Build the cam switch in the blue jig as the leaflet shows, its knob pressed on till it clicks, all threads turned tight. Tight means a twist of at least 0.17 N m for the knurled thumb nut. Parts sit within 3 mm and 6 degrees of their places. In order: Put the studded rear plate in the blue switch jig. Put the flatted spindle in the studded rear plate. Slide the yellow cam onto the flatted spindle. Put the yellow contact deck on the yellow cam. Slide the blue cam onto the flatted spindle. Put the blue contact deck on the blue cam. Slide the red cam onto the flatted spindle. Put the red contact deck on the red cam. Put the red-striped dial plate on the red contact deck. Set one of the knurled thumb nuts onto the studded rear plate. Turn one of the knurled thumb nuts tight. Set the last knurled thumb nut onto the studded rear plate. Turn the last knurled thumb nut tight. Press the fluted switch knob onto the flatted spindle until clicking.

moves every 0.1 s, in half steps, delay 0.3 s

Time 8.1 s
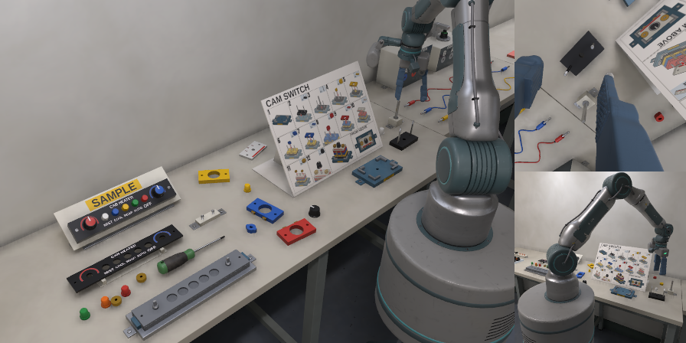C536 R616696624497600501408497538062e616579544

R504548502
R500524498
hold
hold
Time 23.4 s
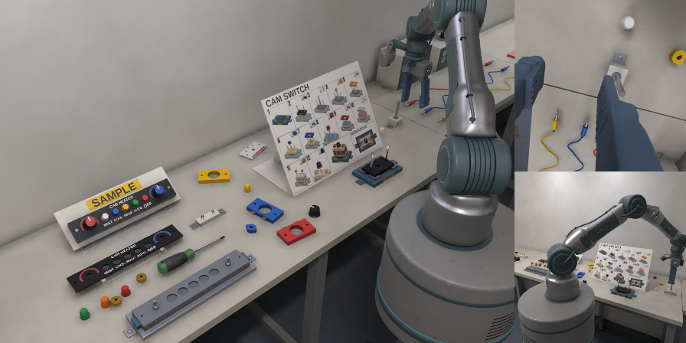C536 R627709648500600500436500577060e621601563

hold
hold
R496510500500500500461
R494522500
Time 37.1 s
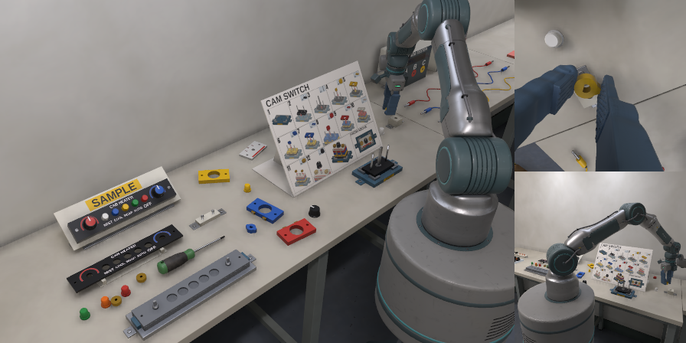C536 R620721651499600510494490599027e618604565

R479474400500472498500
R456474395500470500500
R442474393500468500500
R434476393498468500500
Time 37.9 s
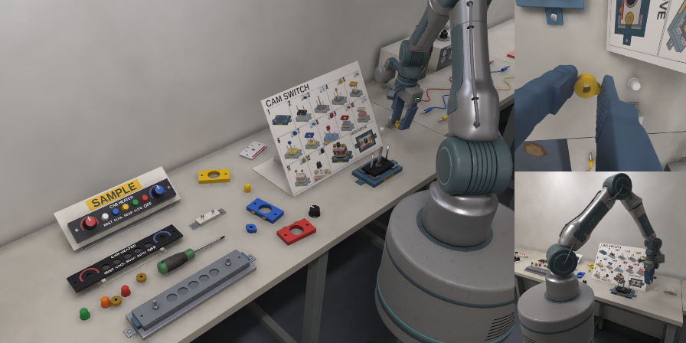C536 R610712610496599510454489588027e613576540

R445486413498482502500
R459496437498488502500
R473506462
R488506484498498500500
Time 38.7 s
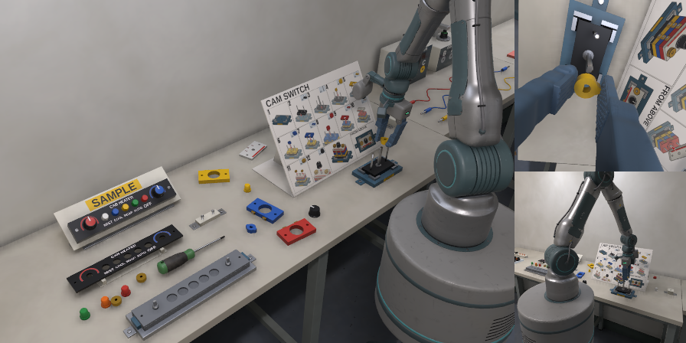C536 R594710584494599509437489577027e607567525

R490500490
R488502488502500500500
R488502490
R492504492
R496506494500502500500
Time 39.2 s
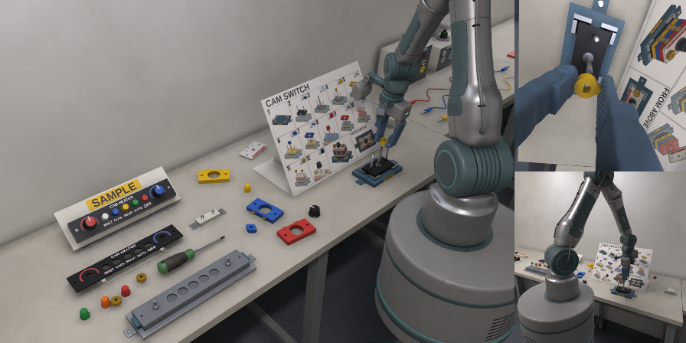C536 R592710583494599509437489577027e606567524

R500506496
R500506498
R500506498
R500504498
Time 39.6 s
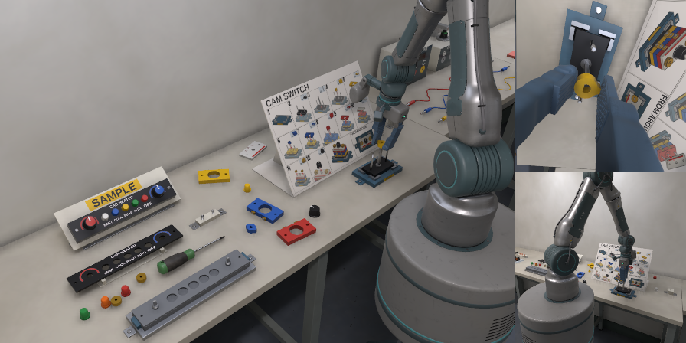C536 R591711582494599509437489577027e605567525

hold
hold
R500498498
hold
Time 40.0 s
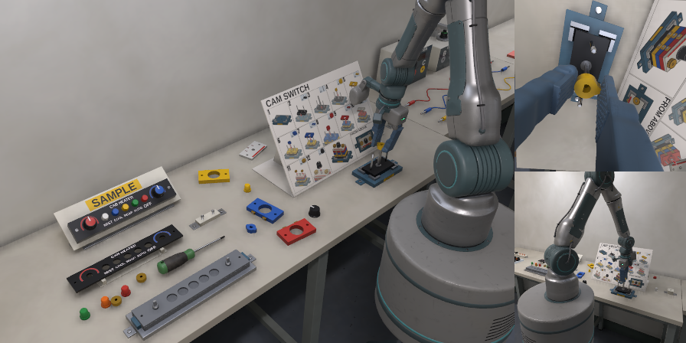C536 R591713582494599509437489577027e605568526

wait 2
R500510498
R500522498
R500530498
R500532498
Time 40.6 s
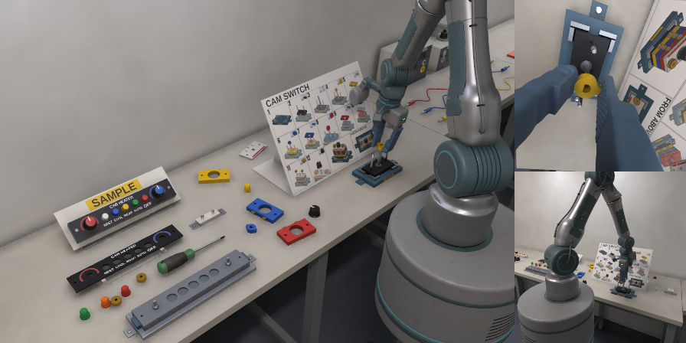C536 R591713582494599509437489577027e605568526

R500532498
R500532498
R500532498
R500530498
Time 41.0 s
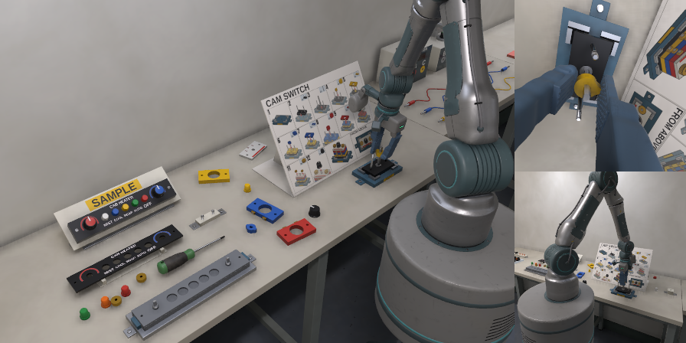C536 R591720582494599509438489577027e604571531

R500522498
R500512498
R500504498
hold
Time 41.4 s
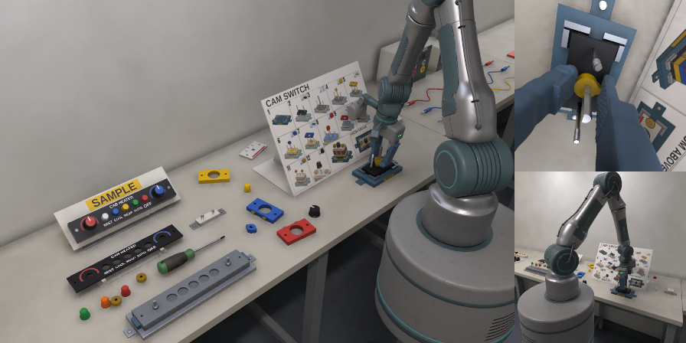C536 R591728582494599509437489577027e603576538

hold
R498498500502500500510
hold
R496498500
R498498500
hold
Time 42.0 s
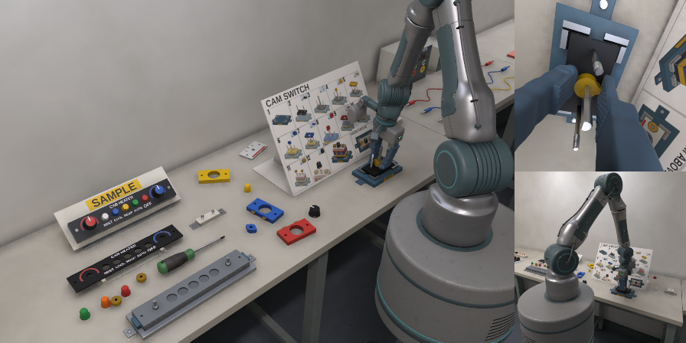C536 R591728582494599509437489577027e602576539

hold
hold
hold
R500474498500500500530
R500448496
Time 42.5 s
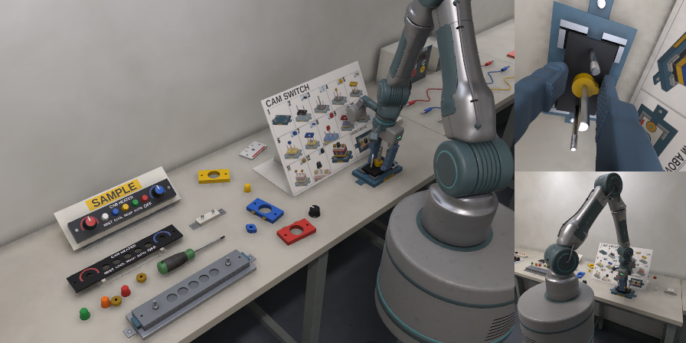C536 R591729583494599510438489577037e602577539

R498424494
R490416490500498500500
R472428478500490500500
R451450465498478500500
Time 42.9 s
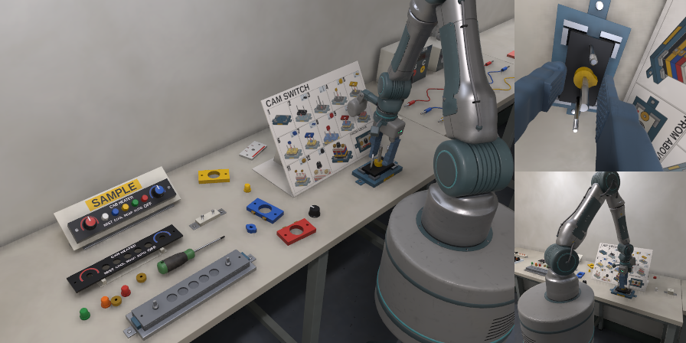C536 R591722582494599510438489577047e603573535

R425476449498464500500
R407494435498452500500
R399506427498444500500
R399512425498440500500
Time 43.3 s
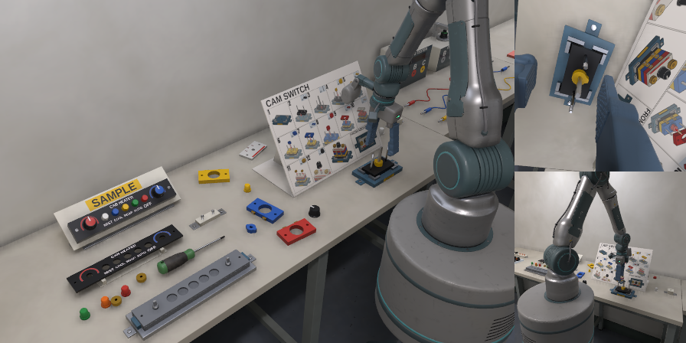C536 R583708577493599509429489570067e603565521

R399514425498436500500
R401514427498434500500
R401512429498432500500
R403512429498430502500
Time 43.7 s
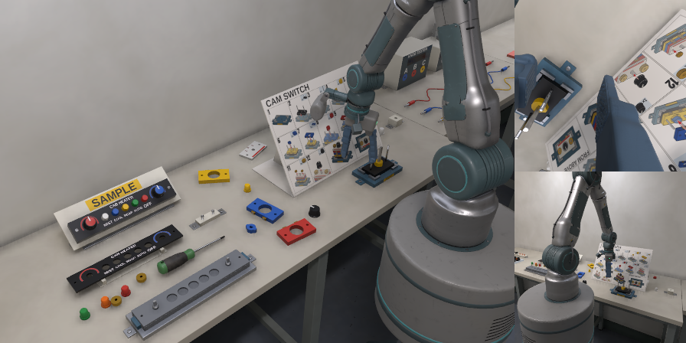C536 R562710562492600505407491535067e594565516

R403512429498428502500
R403512429498428500500
R405514429498428500500
R405512431498430500500
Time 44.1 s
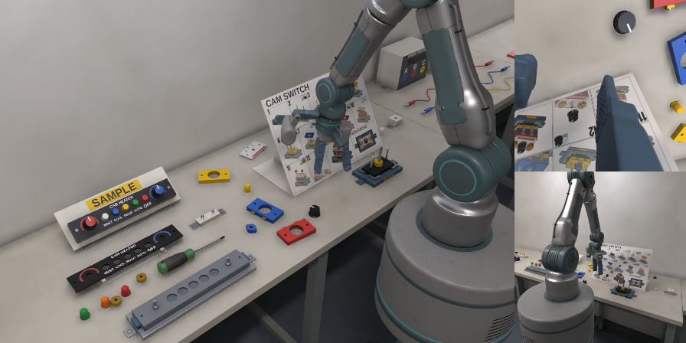C536 R541713547492600500401492485067e583567512

R407512435498432502500
R411512441500436502500
R415510463500442502500
R418510487498448500500
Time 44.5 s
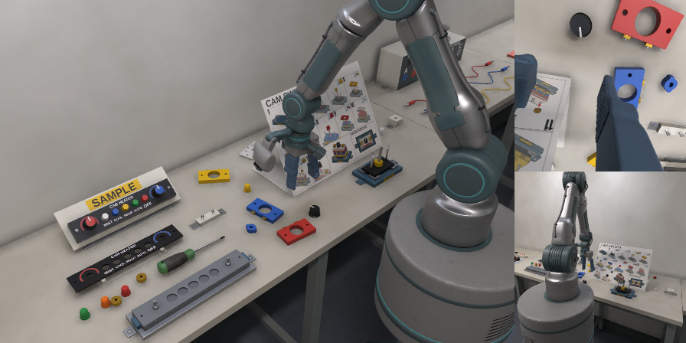C536 R520716533495600496422493437067e570571508

R418510517498450500500
R417510543500448500500
R417510569500444502500
R419510587500444502500
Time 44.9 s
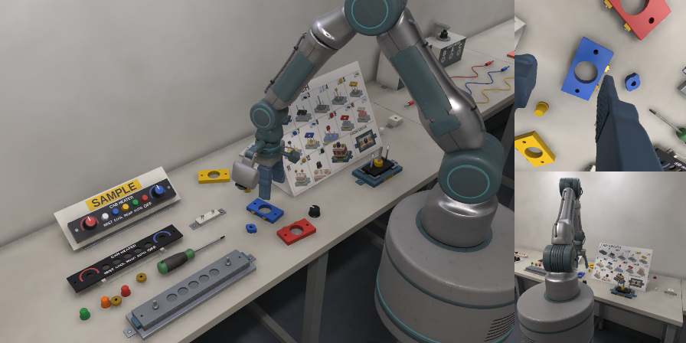C536 R502719527497600494455494411067e558577505

R421508595502450502500
R423508597502460502500
R425508595502476500500
R429508591
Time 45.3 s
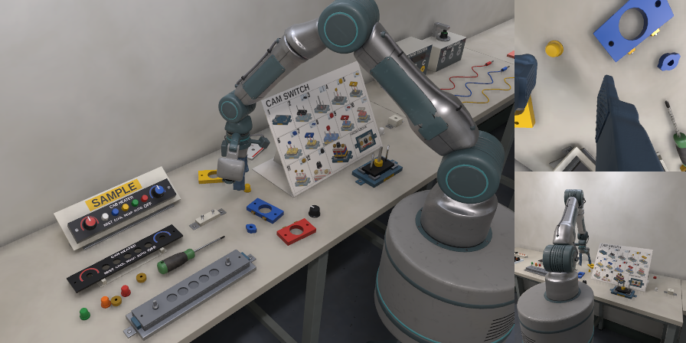C536 R484721542500600493494493400067e547589513

R447506569502500502500
R467502546
R484498520
R496498506
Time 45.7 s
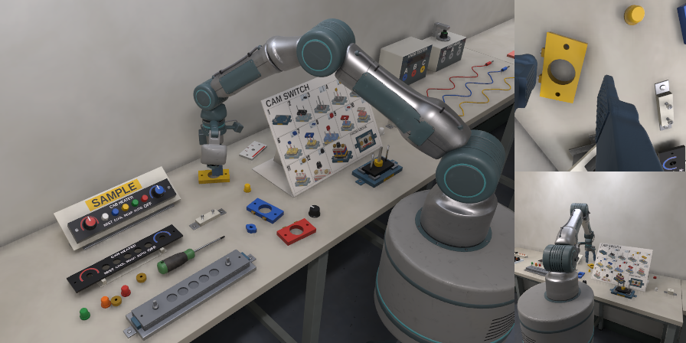C536 R467724562502600493510493401067e538608523

hold
hold
hold
hold
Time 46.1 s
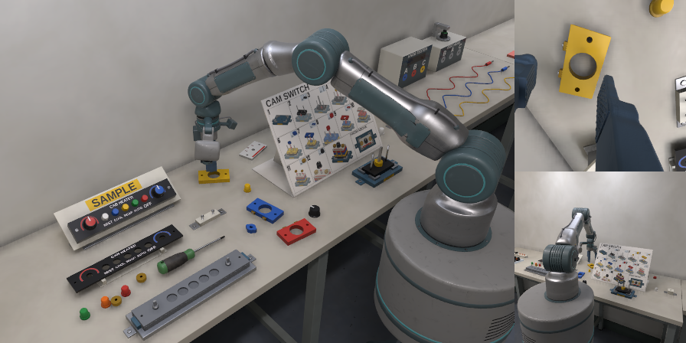C536 R464724566501600494509494401067e536614526

R504496500
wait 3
R506512498
R510528496
R510536496
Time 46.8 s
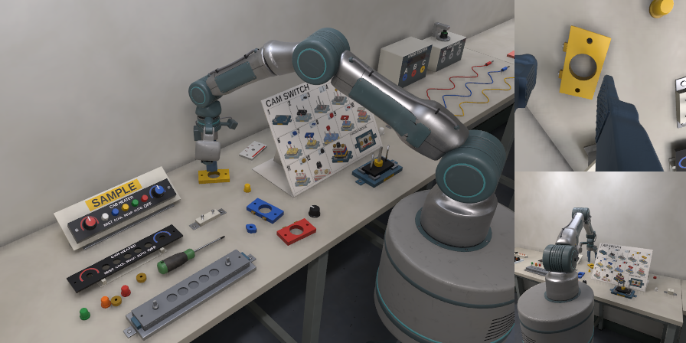C536 R464724566501600494509494401067e536614526

R506536496502500500500
R504532498
R504526498
R502518500
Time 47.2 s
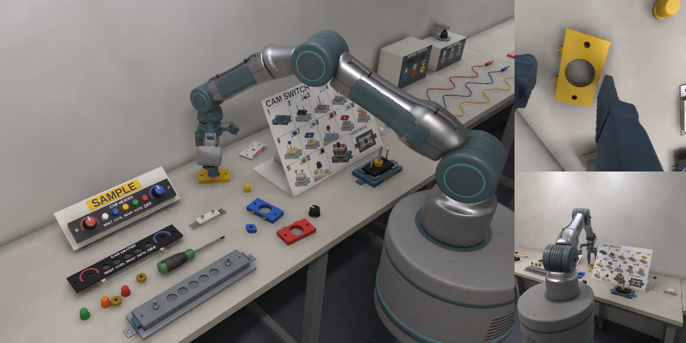C536 R465729566501600494509494401067e535616526

R502512500
R502504500
hold
hold
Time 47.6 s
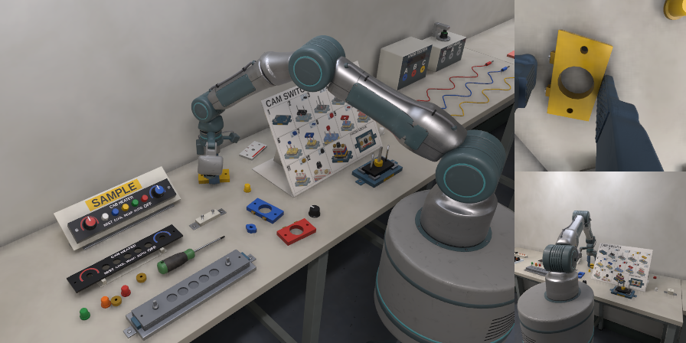C536 R466736566501600495509495401067e534619527

R504498500500500500479
hold
hold
hold
hold
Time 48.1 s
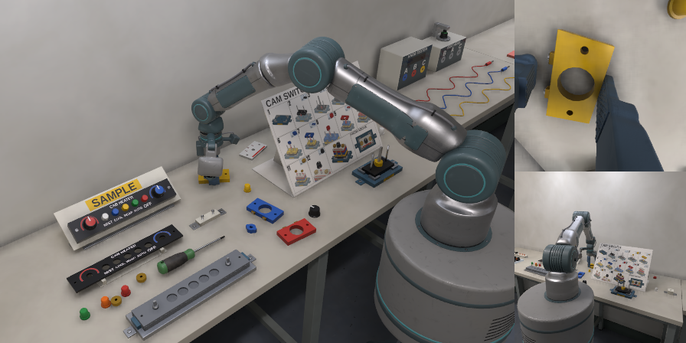C536 R465737566500600495509495401067e534620527

hold
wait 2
R506480496
R512462488
R526452468
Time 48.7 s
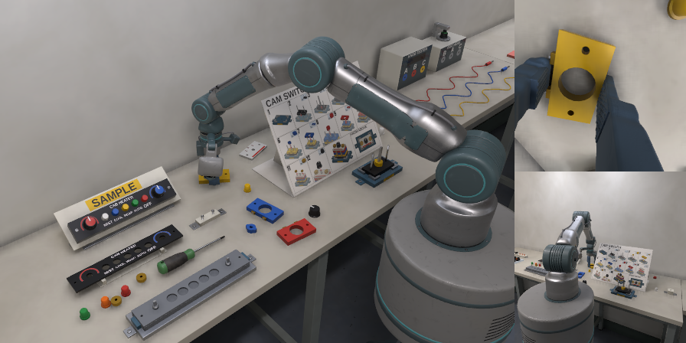C536 R466737566500600495509495401055e534620527

R547460443
R565468419
R579474405
R585478401498498500500
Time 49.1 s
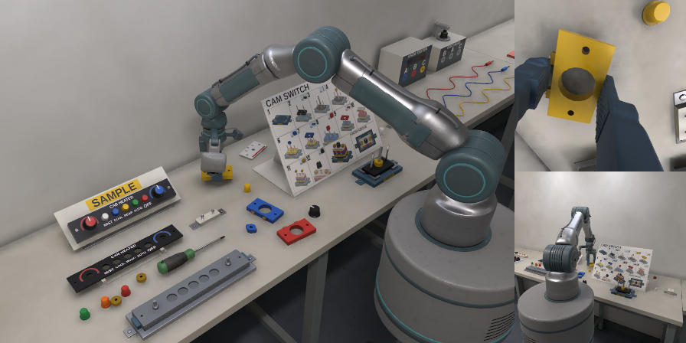C536 R469730561500600495509495401055e536612525

R585480401498500500500
R581480407498508498500
R577480417498516498500
R579480443498528498500
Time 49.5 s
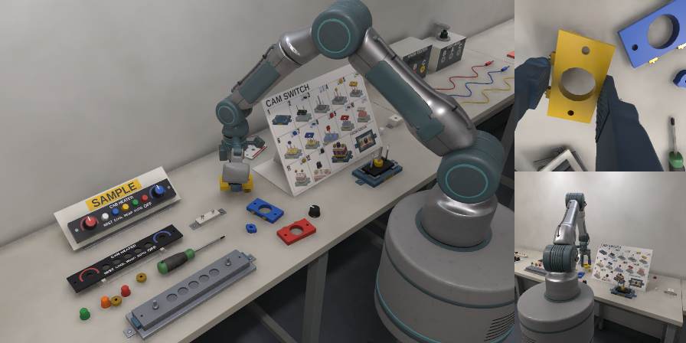C536 R488725539499600496509496401055e546590512

R582480471498538500500
R590478505498550500500
R596476529500558498500
R599476549500566498500
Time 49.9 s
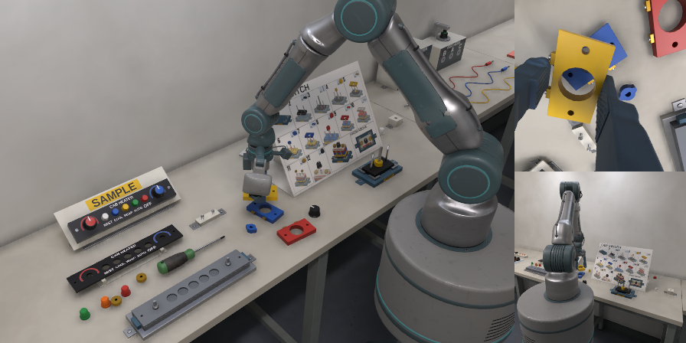C536 R505721526499600495490495401055e556578505

R597476561500572498500
R593476567500574500500
R591478569502576498500
R589478567502578498500
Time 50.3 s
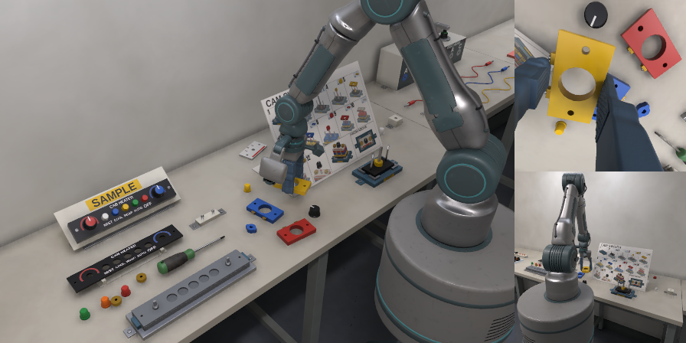C536 R525716535497600495445494417055e570571509

R589478567502578498500
R589478567500578498500
R589478569500578498500
R591478569502578498500
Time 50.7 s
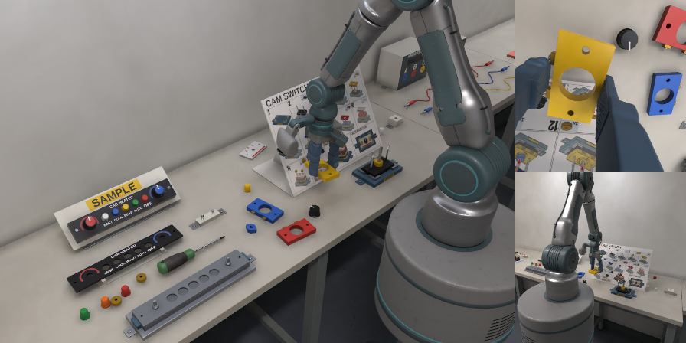C536 R544712550495600497408494460055e582567513

R593478569502576498500
R593476569502576498500
R593476571502574498500
R595476573502570498500
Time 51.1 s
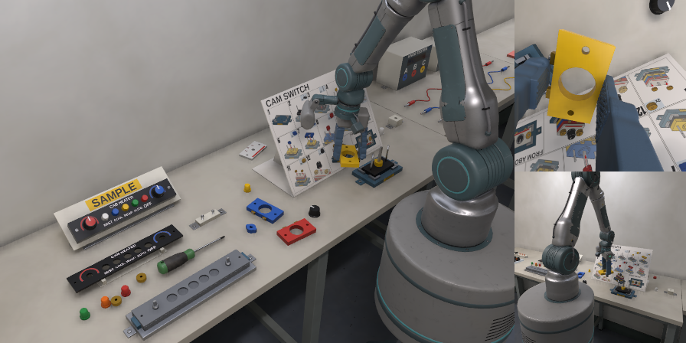C536 R561708562494600500401494510055e591565515

R595482573500564498500
R583496563500552496500
R567512549502538496500
R540526531502522498500
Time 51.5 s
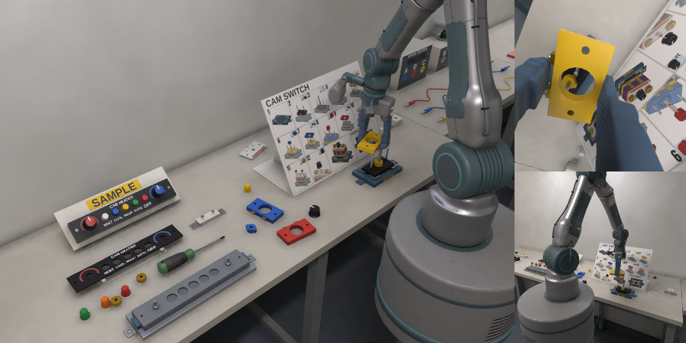C536 R581704577494600503420494560055e601564518

R520532518
R506522506
hold
hold
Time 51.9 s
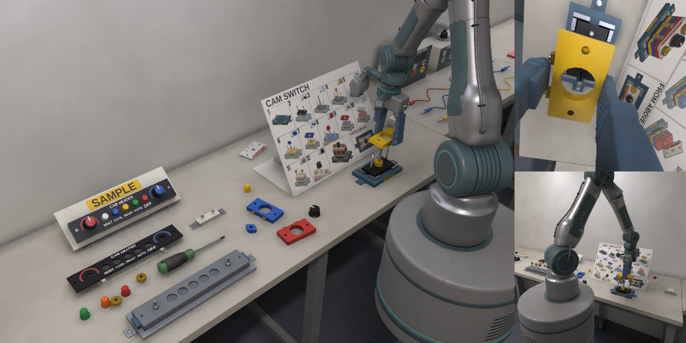C536 R593708586496600503437495577055e606567525

hold
hold
R498498498
R498498496
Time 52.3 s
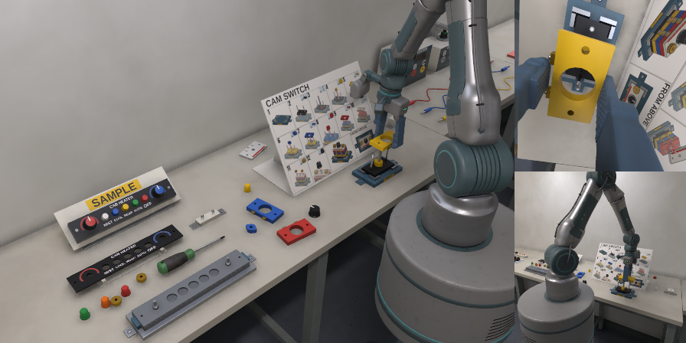C536 R593710587496600504437495577055e606569528

R498498496
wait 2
R494500494
R488502488
R484506486500500498500
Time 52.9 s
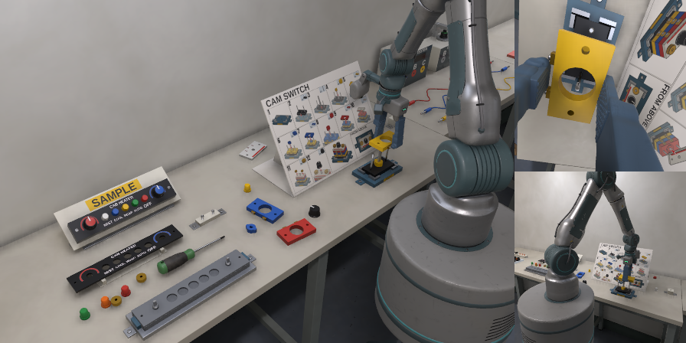C536 R593710587496600504437495577055e606569528

R486510486
R490514492
R496514496
R500510496
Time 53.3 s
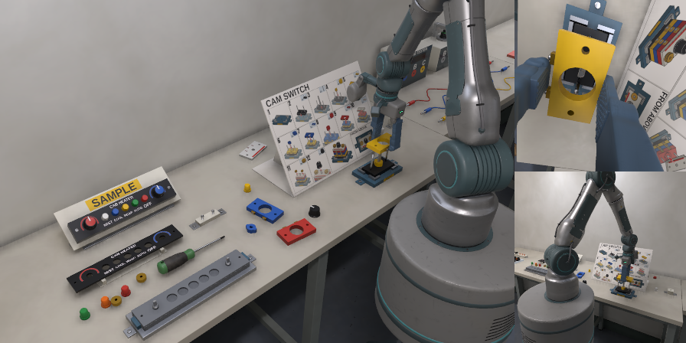C536 R590711585497600504437495577055e604569528

R500506496
R500504498
R500504498
R500502498
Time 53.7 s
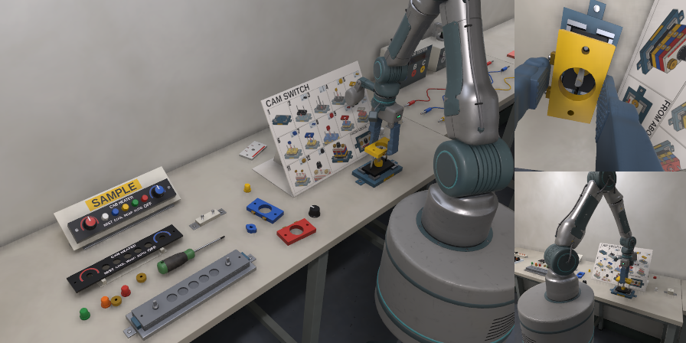C536 R590714584497600504437495577055e603570530

hold
hold
R500512498
R500526498
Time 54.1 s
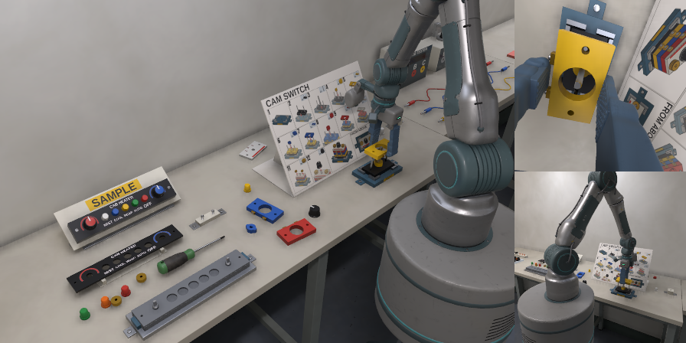C536 R590716584497600504437495577055e603571531

R500534498
R500536498
R500538498
R500536498
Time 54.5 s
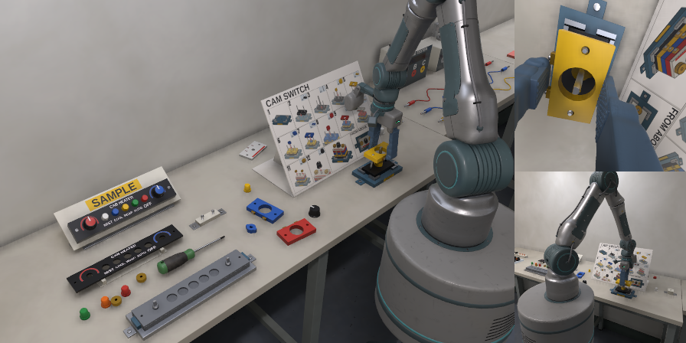C536 R590720584497600503437495577055e602572533

R500528498
R498518498
hold
hold
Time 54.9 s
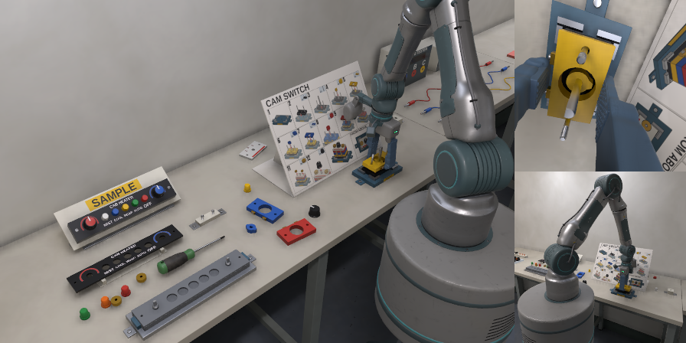C536 R590728584497600503436496577055e601577540

R498500500500500500510
hold
R498500500
hold
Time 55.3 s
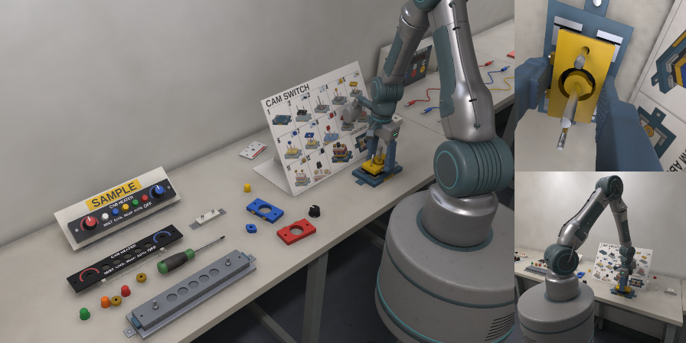C536 R590729584497600503437496577056e600579541

hold
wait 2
R500474498
R500448498
R498420494
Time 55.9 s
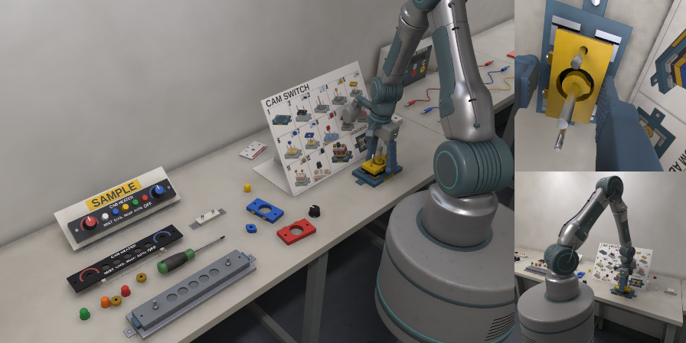C536 R589730584497600503436496577065e600579542

R492408490500498500500
R476420480500488500500
R460444469500472500500
R437470453500454500500
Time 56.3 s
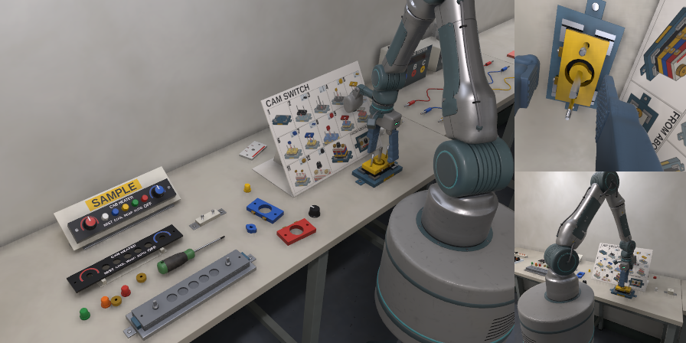C536 R589717584497600504436495577065e602573534

R421488441500440500500
R413502433500428502500
R413508431500422502500
R413512431498420502500
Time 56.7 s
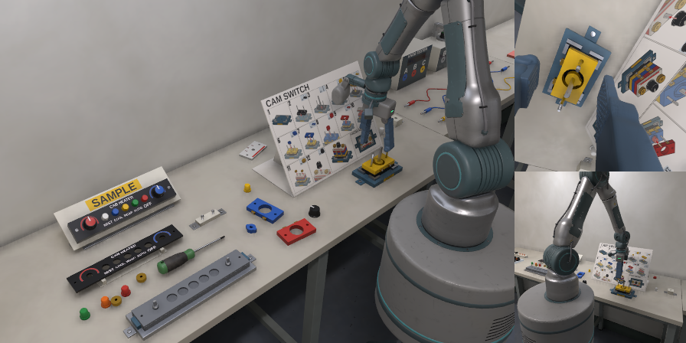C536 R576707575496600503416495553065e599566520

R413516433498418504500
R415518435498418504500
R417516433498418504500
R413516433498420504500
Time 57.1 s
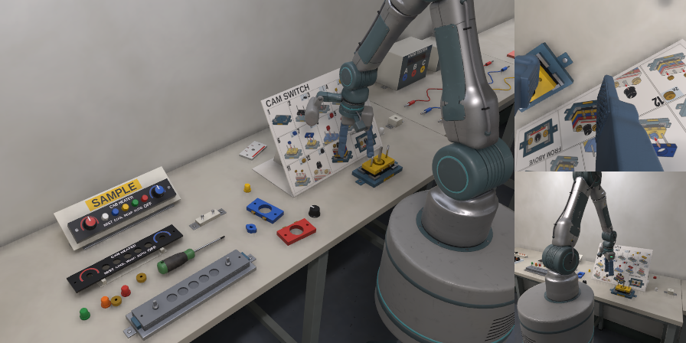C536 R560709562495600501400495505065e592565517

R411518431498422504500
R409520429498426502500
R405520427498434502500
R401520423498458502500
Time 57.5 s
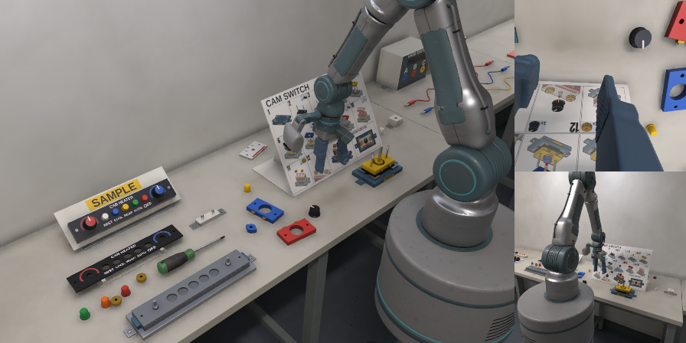C536 R542713548494600497415494448065e582567514

R399520421498482502500
R397520422498494502500
R397522422
R401522423
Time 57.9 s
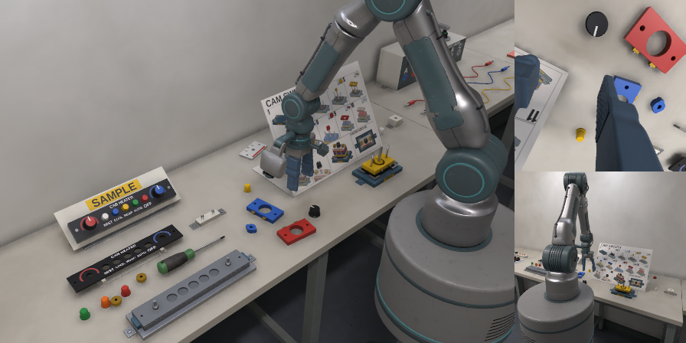C536 R518718531496600495442493418065e565573508

R407518429
R429514445
R453508463
R478504482
